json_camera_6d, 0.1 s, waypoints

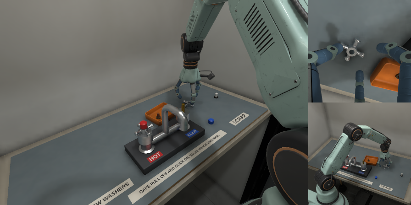R 167 -24 770, 8 86 51, -81 35 -47, 70, tips 0 -43 146, 38 22 146, -37 22 146. Base. Camera 456, -8 -86 -51
{"arm": {"position": [0.167, -0.024, 0.770], "rotation": [0.578, 0.376, -0.725, -0.813, 0.348, -0.467], "gripper": 0.070, "thumb": [0.000, -0.043, 0.146], "index": [0.038, 0.022, 0.146], "middle": [-0.037, 0.022, 0.146]}, "base": [0.000, 0.000, 0.000]}

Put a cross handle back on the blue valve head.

{"arm": {"position": [0.175, -0.020, 0.796], "rotation": [0.578, 0.383, -0.720, -0.812, 0.354, -0.464], "gripper": 0.071, "thumb": [0.000, -0.043, 0.146], "index": [0.038, 0.022, 0.146], "middle": [-0.038, 0.022, 0.146]}, "base": [0.000, 0.000, 0.000]}
